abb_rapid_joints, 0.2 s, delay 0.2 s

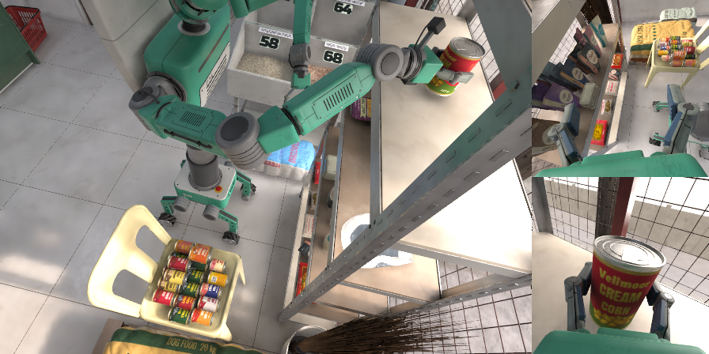R joints 112 26 98 67 70 34 29, 771 -127 1463, 88 46 -11, 46 -89 1, 73. L joints 113 46 51 129 61 13 32, 439 91 1018, 28 -73 -62, -94 -35 0, 116. Torso joints 368. Base. Camera 451 -815 1844, -6 54 -84, 96 26 9
T_ROB_R: MoveAbsJ [111.7,26.2,98.4,67.2,69.9,34.4,28.7], vmax, fine, tool0;
T_ROB_R: g_MoveTo 73.3;
T_ROB_L: MoveAbsJ [113.0,46.3,51.1,128.6,61.2,13.5,31.9], vmax, fine, tool0;
T_ROB_L: g_MoveTo 116.0;
Set_torso [367.9];
Set_base [0.0,0.0,0.0];

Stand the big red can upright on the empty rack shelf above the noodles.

T_ROB_R: MoveAbsJ [109.6,25.4,97.4,66.8,66.8,31.9,31.0], vmax, fine, tool0;
T_ROB_R: g_MoveTo 63.8;
T_ROB_L: MoveAbsJ [112.9,46.5,51.2,128.7,61.1,13.5,32.0], vmax, fine, tool0;
Set_base [0.0,0.1,0.0];
